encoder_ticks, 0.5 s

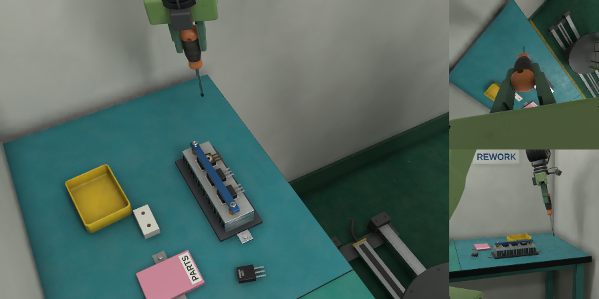R joints 6 30 102 -16 50 -96, 805 -135 240, -4 -21 -98, -98 -17 8, 31. Torso joints 599. Base. Camera 625 533 769, 12 -64 -76, -99 -17 -1
2121,2393,3208,1866,2616,952,31,599,0,0,2048

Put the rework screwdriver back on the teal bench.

2147,2444,3128,1813,2712,1339,0,599,0,0,2048
